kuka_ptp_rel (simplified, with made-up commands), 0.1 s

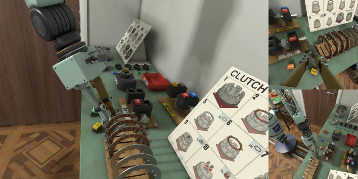R joints 2 46 117 -132 20 157, 869 -117 45, 48 -27 -83, -49 -87 0, 17. Torso joints 152. Camera 783 -545 403, 28 84 -47, 96 -25 11

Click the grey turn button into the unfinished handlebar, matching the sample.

PTP_REL {A1 0.00, A2 -0.57, A3 0.08, A4 0.90, A5 -0.30, A6 -0.96}
GRIP(0.0)
